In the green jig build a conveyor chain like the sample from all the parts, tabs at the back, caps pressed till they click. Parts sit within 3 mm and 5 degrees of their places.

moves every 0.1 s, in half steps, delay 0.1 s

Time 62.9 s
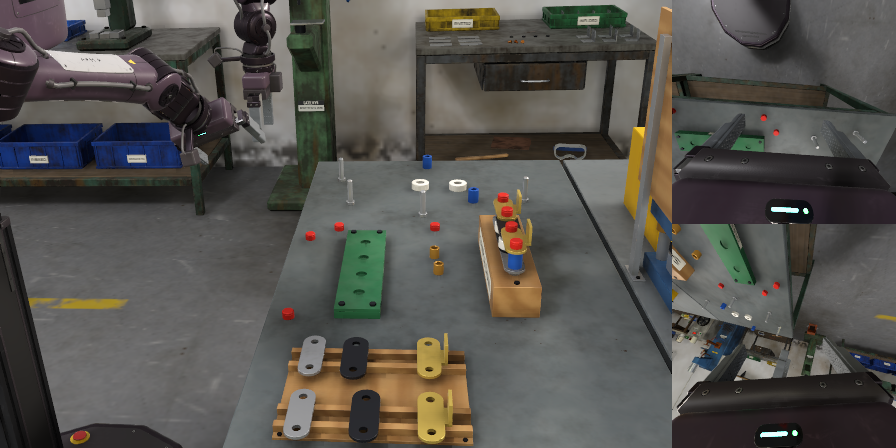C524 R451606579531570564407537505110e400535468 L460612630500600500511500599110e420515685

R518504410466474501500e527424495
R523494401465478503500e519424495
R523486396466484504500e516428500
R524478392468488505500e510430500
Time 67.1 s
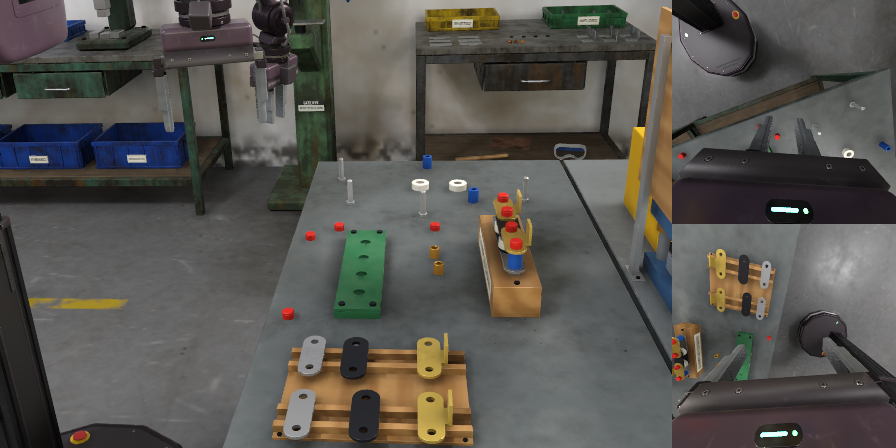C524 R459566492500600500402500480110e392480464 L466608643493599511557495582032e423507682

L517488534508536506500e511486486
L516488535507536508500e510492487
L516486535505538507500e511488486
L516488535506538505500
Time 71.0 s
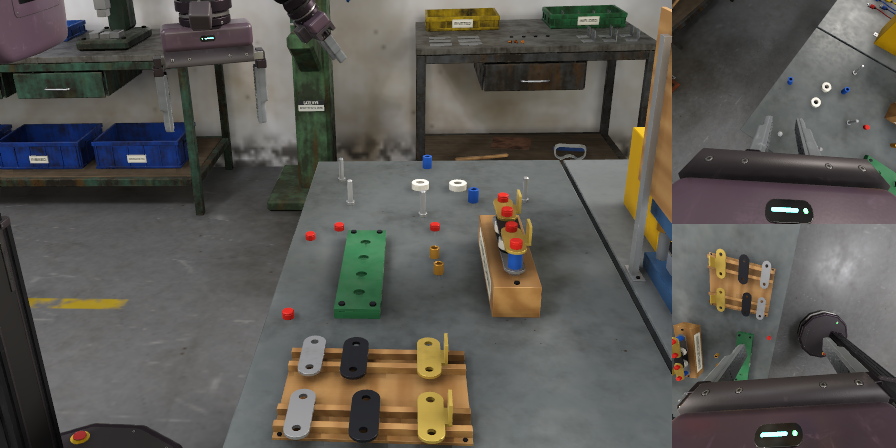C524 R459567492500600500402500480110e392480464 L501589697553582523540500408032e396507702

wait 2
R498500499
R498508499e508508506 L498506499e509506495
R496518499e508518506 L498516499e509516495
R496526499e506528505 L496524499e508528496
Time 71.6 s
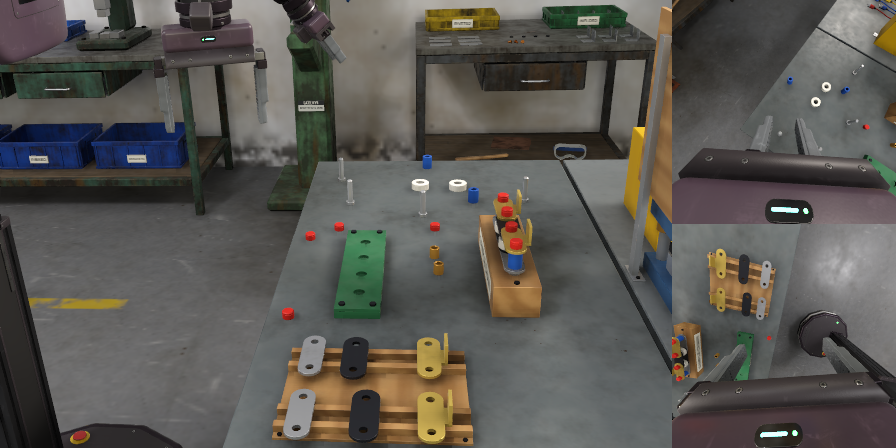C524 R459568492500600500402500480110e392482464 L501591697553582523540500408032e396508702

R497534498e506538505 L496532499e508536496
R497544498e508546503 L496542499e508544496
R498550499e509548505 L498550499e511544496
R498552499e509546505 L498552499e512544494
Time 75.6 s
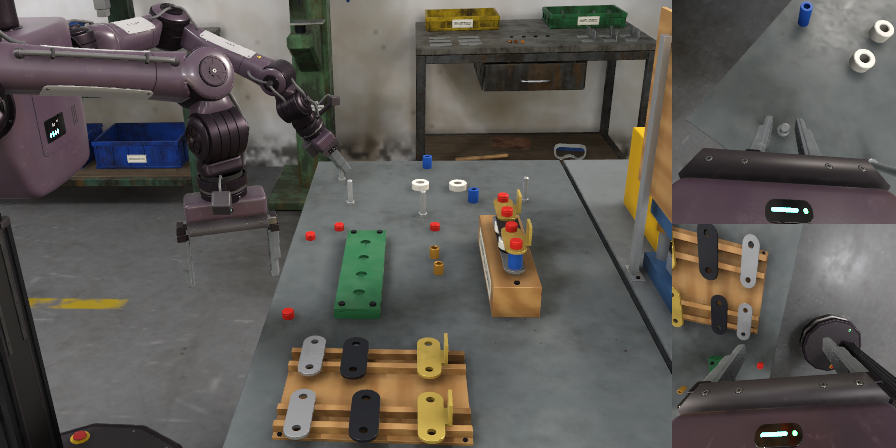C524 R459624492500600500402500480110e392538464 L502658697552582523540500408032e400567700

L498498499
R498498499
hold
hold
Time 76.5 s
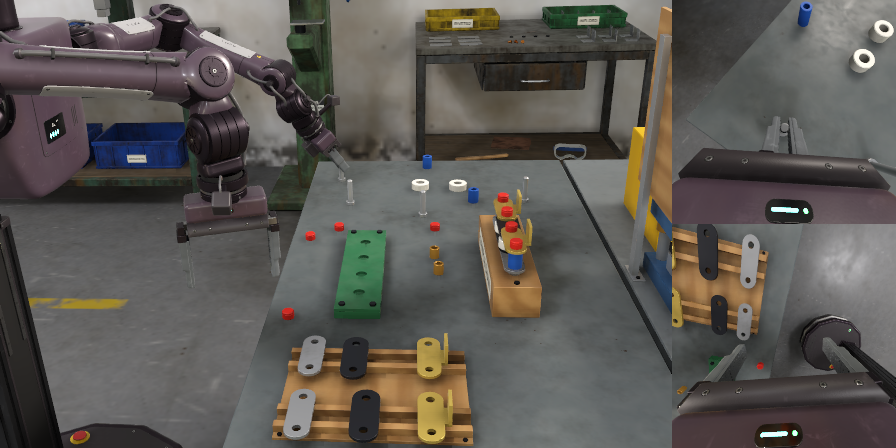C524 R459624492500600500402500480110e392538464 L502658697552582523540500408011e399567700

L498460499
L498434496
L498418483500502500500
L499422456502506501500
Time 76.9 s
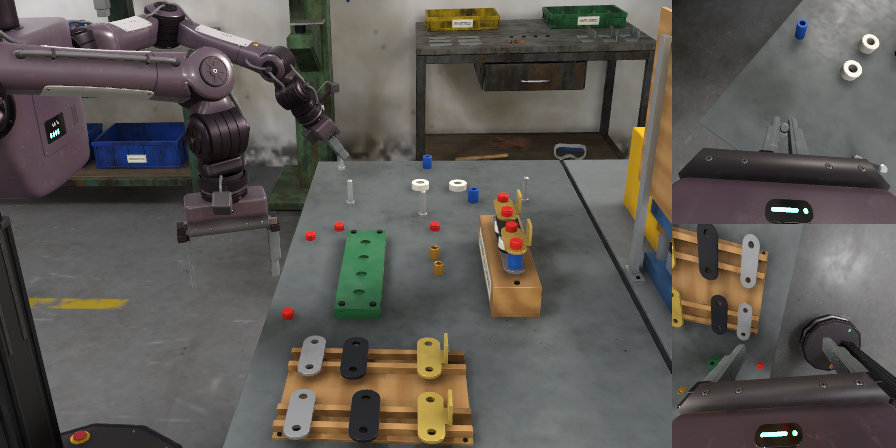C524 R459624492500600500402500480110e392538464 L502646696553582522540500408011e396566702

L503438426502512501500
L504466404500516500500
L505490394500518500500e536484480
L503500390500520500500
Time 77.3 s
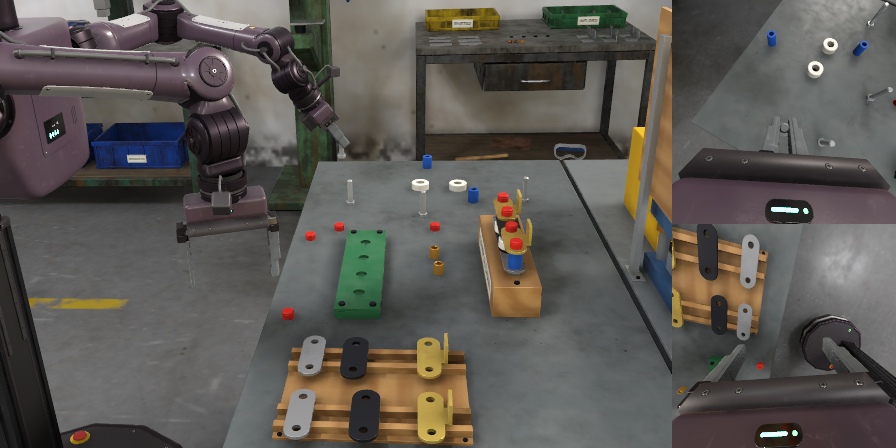C524 R459624492500600500402500480110e392538464 L503638677554582517529500404011e400563700

L503498390500520500500
L502498392500518500500
L502498392500518500500
L502498392500518500500e551490461
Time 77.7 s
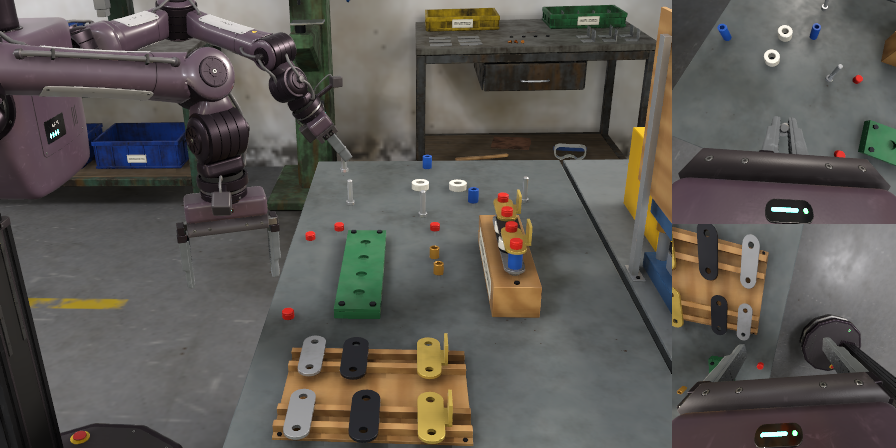C524 R459624492500600500402500480110e392538464 L504638653556582509515501401011e410561694

L502498392498518499500e552486457
L503498393498520499500
L503496393500520500500
L500496393500518500500
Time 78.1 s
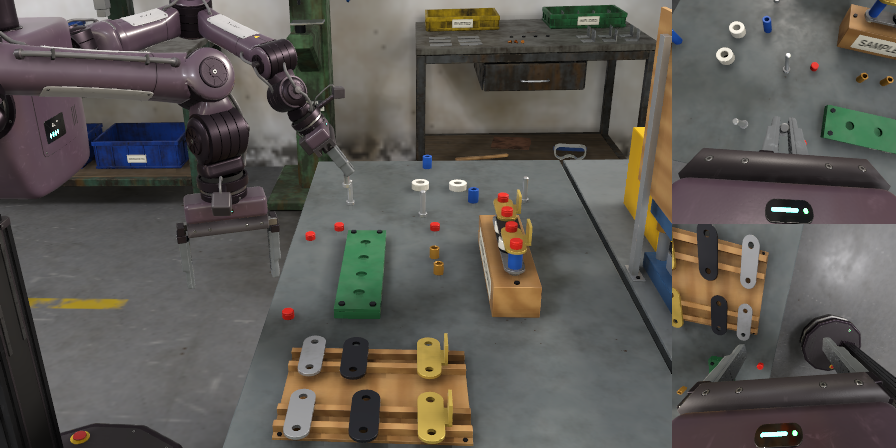C524 R459624492500600500402500480110e392538464 L505638629557582501501500400011e420559684

L500498393500518500500
L503498393498518499500
L503498393498518499500e545496434
L500498393500518500500e540494430
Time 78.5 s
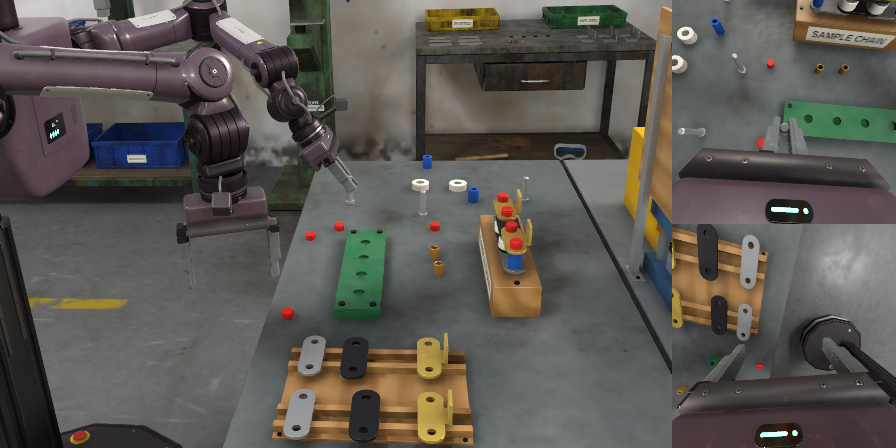C524 R459624492500600500402500480110e392538464 L506638605557582493487500401011e430558672

L500498393500520500500e537498427
L500498393500520500500
L502496394498518499500
L501498396498518499500
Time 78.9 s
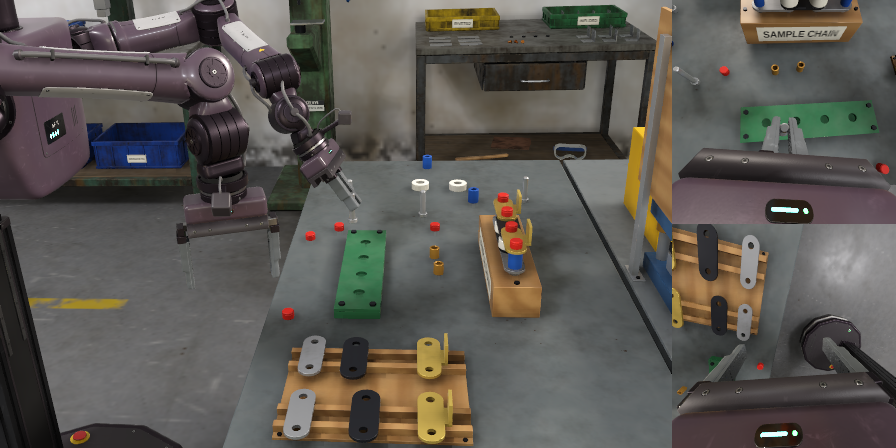C524 R459625492500600500402500480110e392538464 L507638581555582485473500404011e437558656

L501498396500518500500
L499498395500518500500
L501500396498520499500
L501506399498520499500
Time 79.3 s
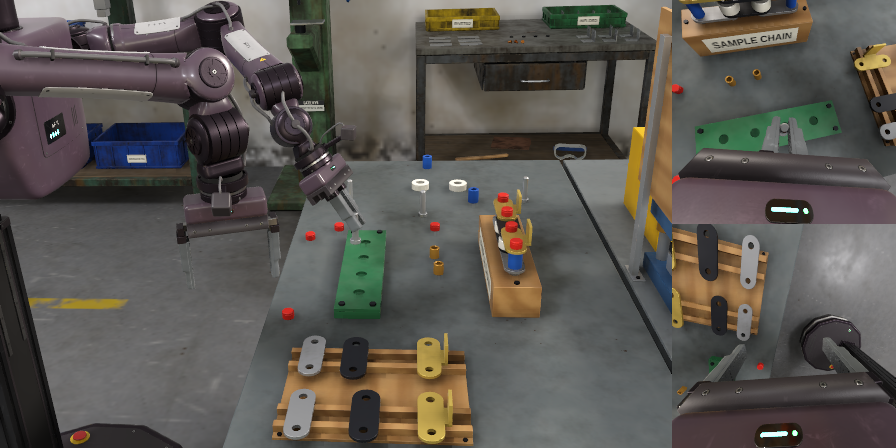C524 R459625491500600500402500480110e392538464 L507639557552582477459500409011e440560639

L500520413498516499500e503514418
L497544442498510499500e501524437
L498556473e503538461
L499548494
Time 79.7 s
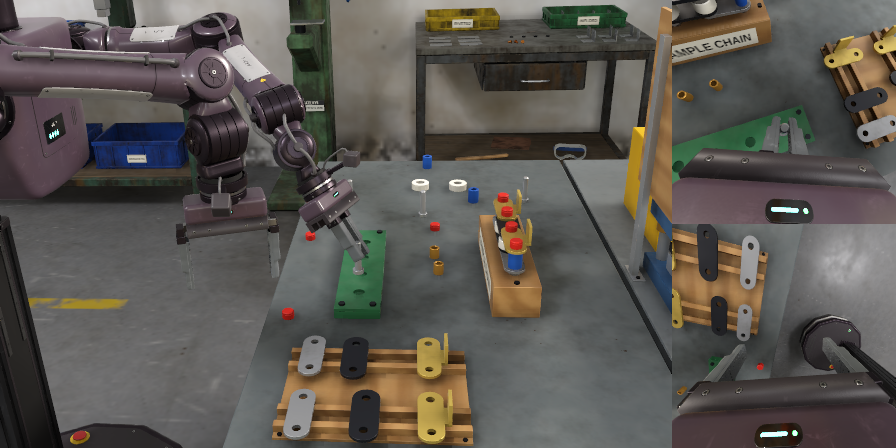C524 R459625491500600500402500480110e392538464 L508647543550582473452500412011e441565626

L499528504500500500500
L498510506
hold
L496498502
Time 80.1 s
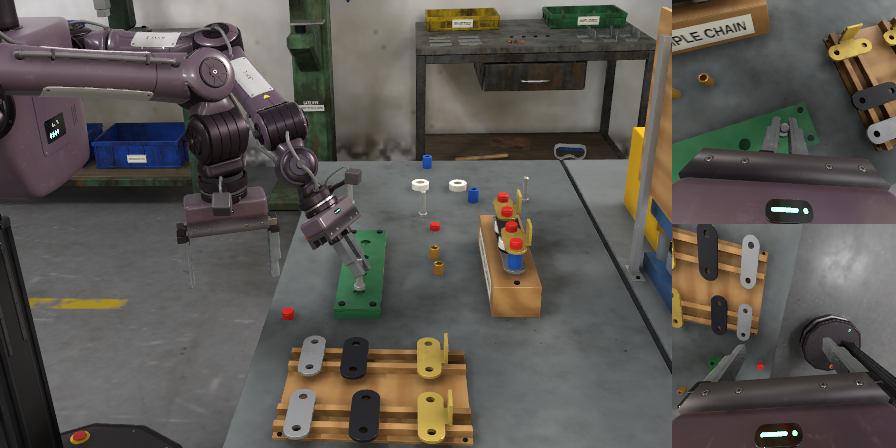C524 R459625492500600500402500480110e392538464 L508651543550582473452500412011e441568625

hold
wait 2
L499498504
L499498507
hold
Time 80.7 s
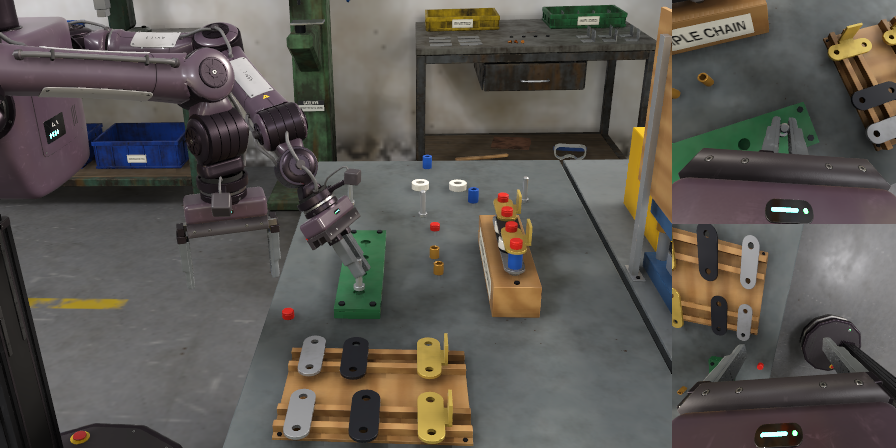C524 R459625491500600500402500480110e392538464 L508651543550582473452500412011e441568626

hold
hold
L496500502
L496504502
L496508502
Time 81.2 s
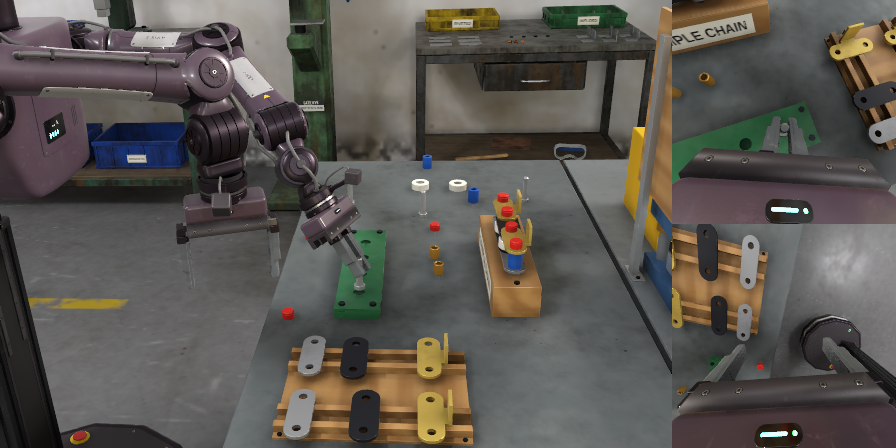C524 R459625491500600500402500480110e392538464 L508652544550582473452500412011e441568626

L498508503
L498510503
L498508503
L498506503
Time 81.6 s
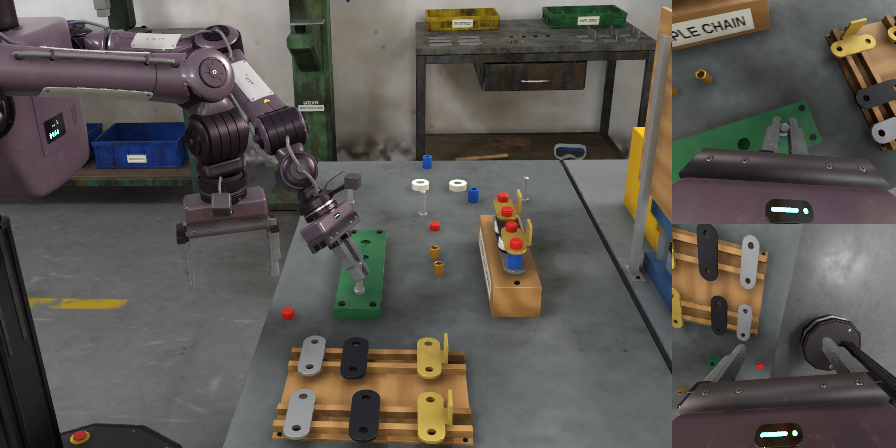C524 R459624492500600500402500480110e392538464 L507654544550582473452500412011e441569625

hold
hold
hold
L498498503500500500513
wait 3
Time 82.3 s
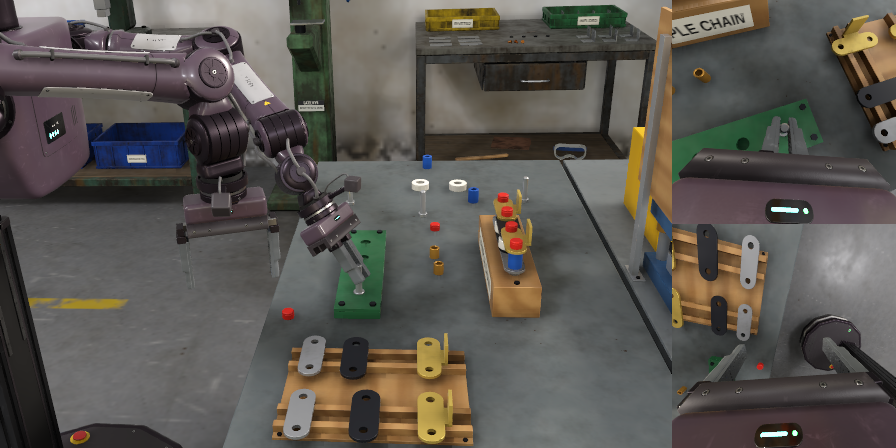C524 R459625491500600500402500480110e392538464 L508655544550582473452500412011e441569625

hold
hold
L497490500
L497476500
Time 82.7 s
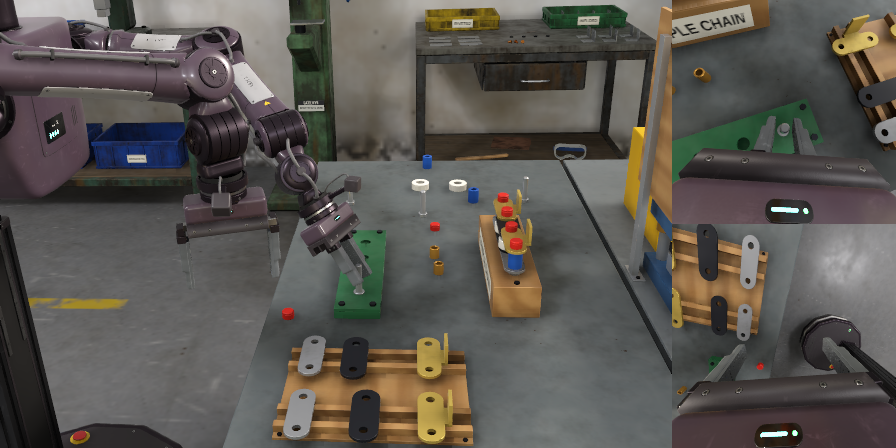C524 R459625491500600500402500480110e392538464 L508654544550582473452500412024e441569625

L498452503
L498424506
L499416527500496500508
L498434564500490500500
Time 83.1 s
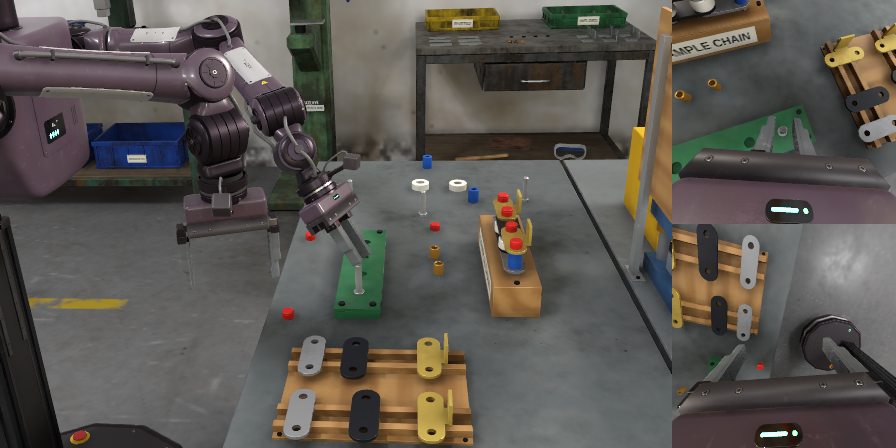C524 R459625491500600500402500480110e392538464 L507640546550582473453500412024e441562629

L498462596500484500500
L500484610499482502500
L499494614499482502500
L496498614500482500500e483490576
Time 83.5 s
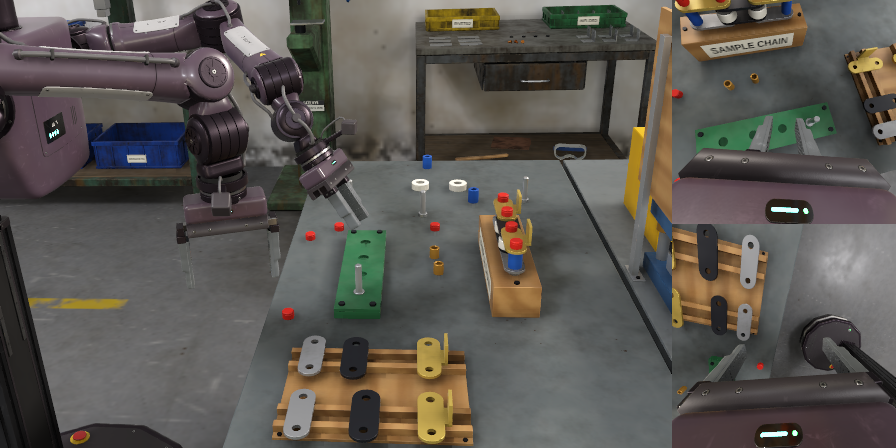C524 R459624492500600500402500480110e392538464 L508635568553582479465499407032e439558648

L496498614500482500500
L498498613500482500500
L498498616500480500500
L498498616500480500500
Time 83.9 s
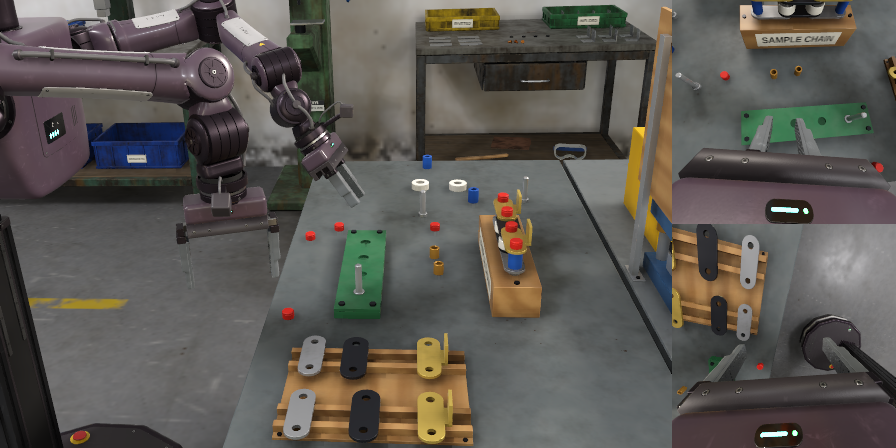C524 R459624491500600500402500480110e392538464 L507635593556582487478499402032e433557665

L498498616500482500500
L496498614502482501500
L496498614502482501500e461496553
L498496613500482500500
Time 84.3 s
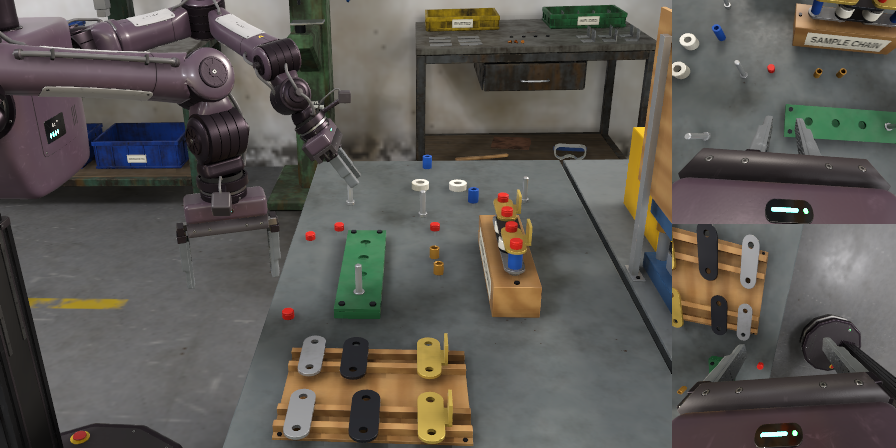C524 R459625492500600500402500480110e392538464 L507635618557582495492500400032e424557680

L498496613500482500500
L496498614501480498500
L498500613501480498500
L496502612500480500500
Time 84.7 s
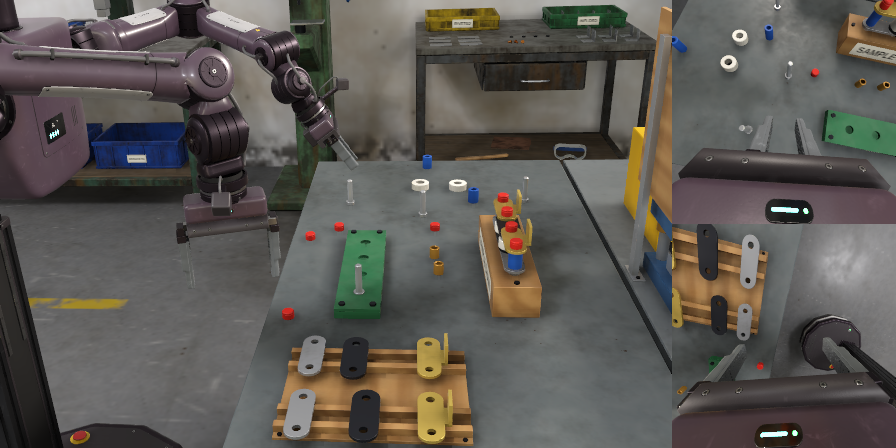C524 R459624492500600500402500480110e392538464 L507635643557582504507500400032e413559691

L497518594500484500500
L497548562500490500500e490514510
L498560532e503514500
L499546512e509508495
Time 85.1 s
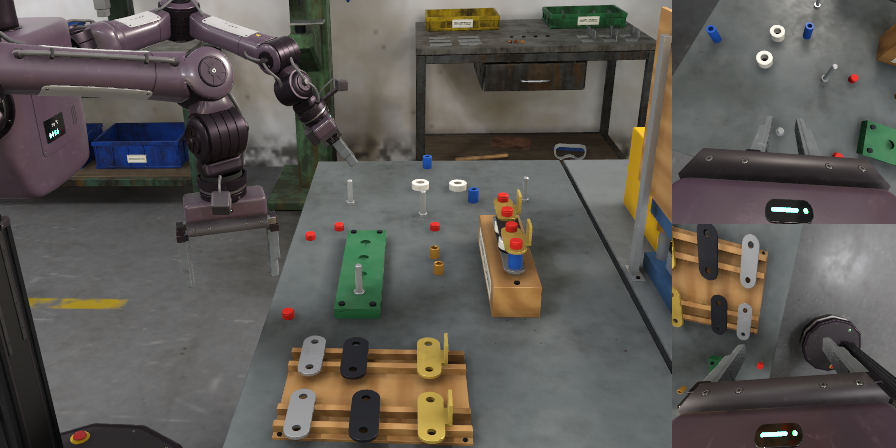C524 R459624492500600500402500480110e392538464 L507643658557582508515499401032e409562695

L497528500e511504493
Le509504495
hold
hold
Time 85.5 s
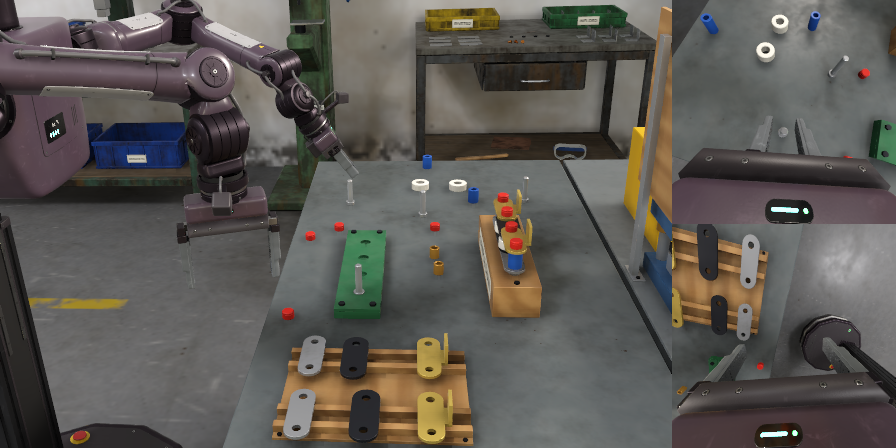C524 R459624492500600500402500480110e392538464 L507647659557582508515500401032e409563694

hold
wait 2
L498498496
hold
hold
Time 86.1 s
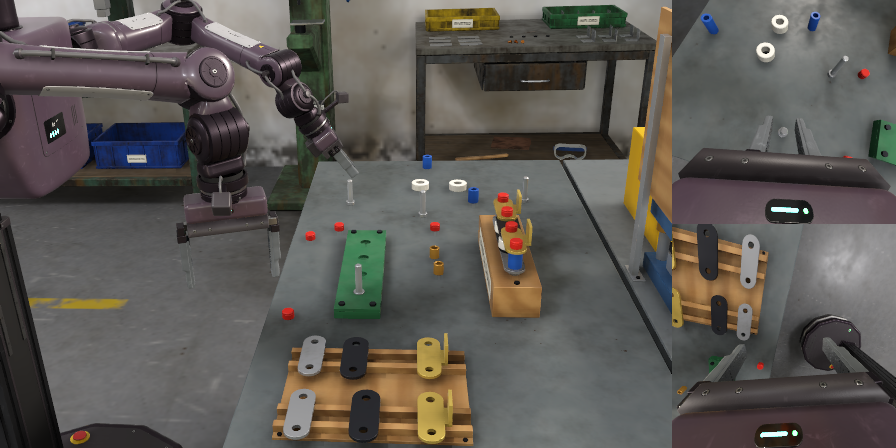C524 R459624492500600500402500480110e392538464 L507647658557582508515499401032e410563694

hold
L496510499
L496522499
L497534500
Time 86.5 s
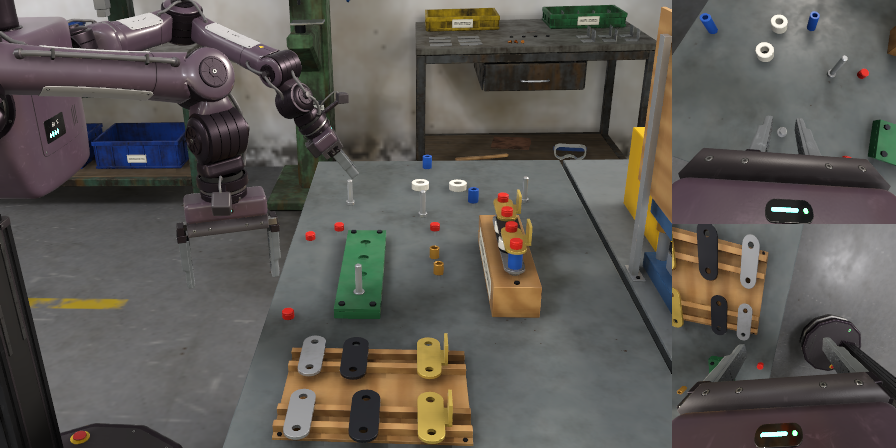C524 R459624492500600500402500480110e392538464 L506649658557582508515499401032e410564694

L498542499
L498538499
L498526499
L497512500
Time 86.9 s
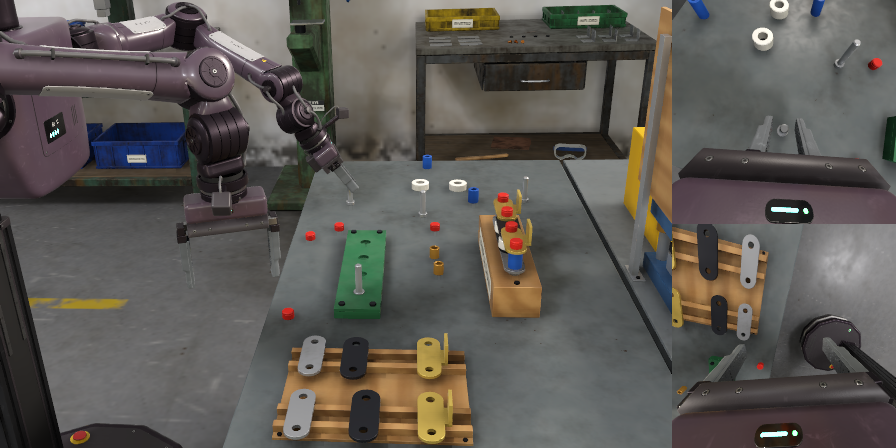C524 R459624492500600500402500480110e392538464 L507657658557582508515499401032e412567693

hold
hold
L498496499502500501468
hold
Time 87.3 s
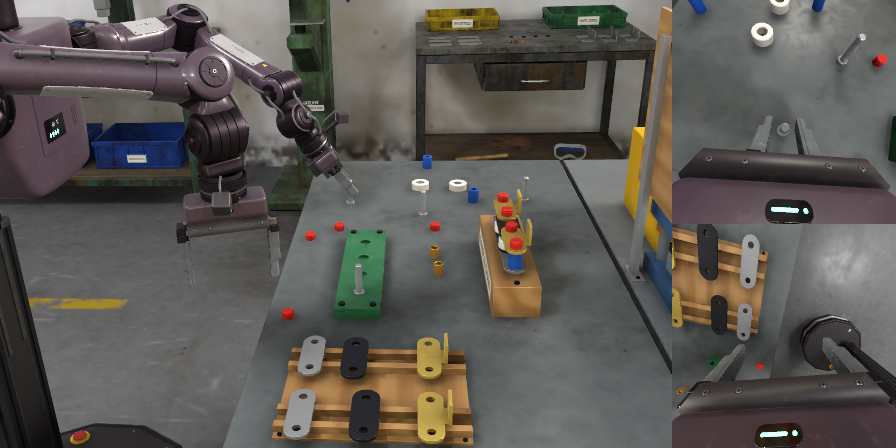C524 R459624492500600500402500480110e392538464 L506658658557582508515500401032e412567692

L498498499
hold
hold
hold
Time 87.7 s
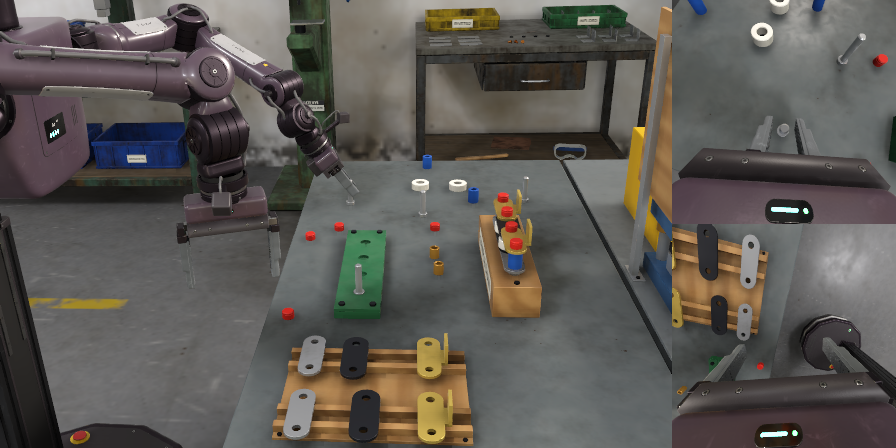C524 R459624492500600500402500480110e392538464 L507658658556582509515500401018e412567692

hold
hold
L497496500
L497486500
L498470499
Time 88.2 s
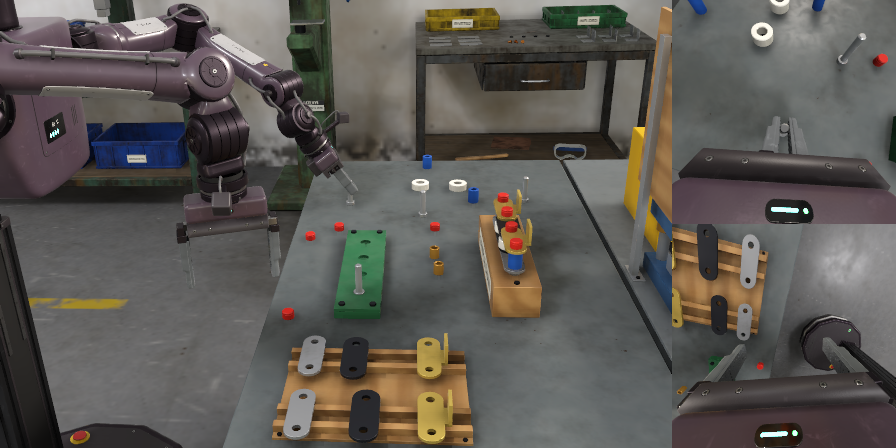C524 R459624492500600500402500480110e392538464 L506658658556582509515500401011e412567693

L500446490
L499430476500502500500
L499444443500510500500
L503466413500518500500e532486472
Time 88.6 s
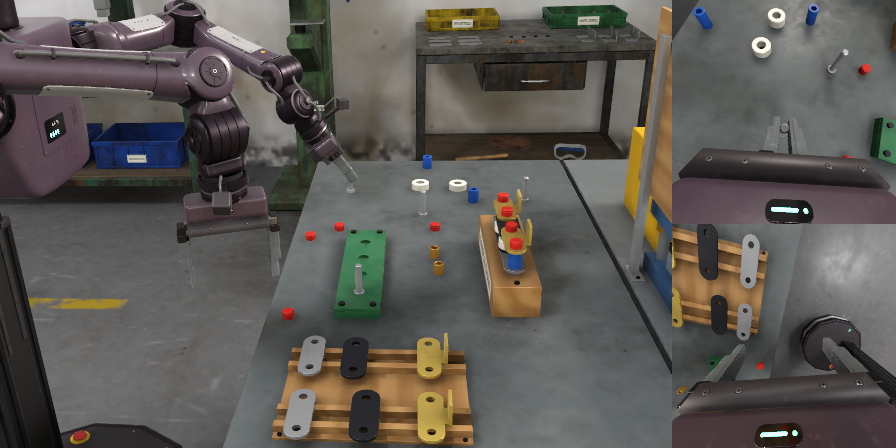C524 R459624492500600500402500480110e392538464 L507646654557582507513500401011e412563692

L502484397500520500500e543488462
L502490394500520500500e545486456
L500492393500520500500
L501490396498520499500
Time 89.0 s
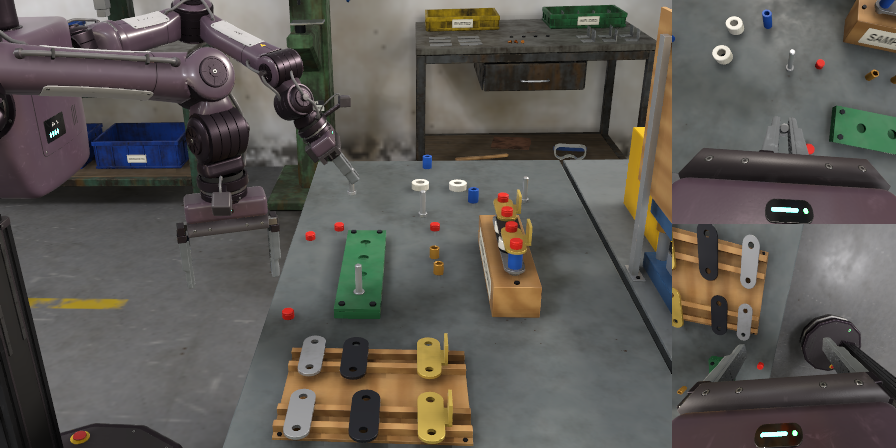C524 R459625492500600500402500480110e392538464 L508643632557582499498500400011e421560684

L499492398498520499500
L501492396500522500500
L501492396500522500500
L502492394498520499500e537494437
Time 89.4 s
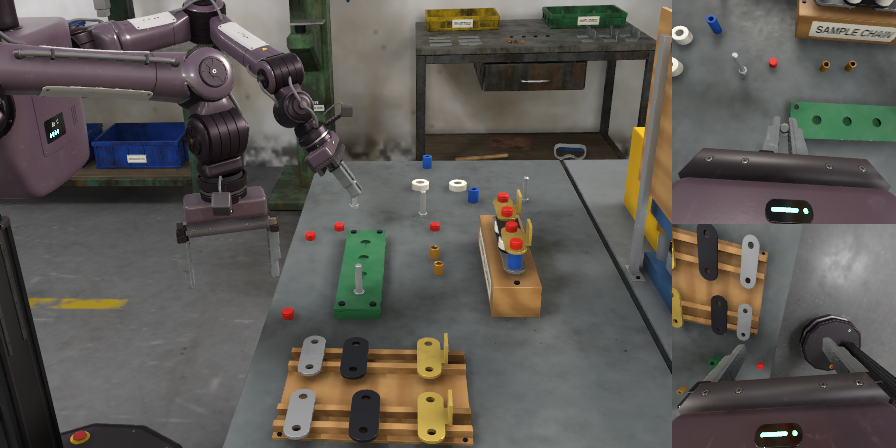C524 R459624492500600500402500480110e392538464 L508642609556582490482500402011e429560673

L501492396498520499500
L499490398500520500500
L499490398500520500500
L499492398500520500500
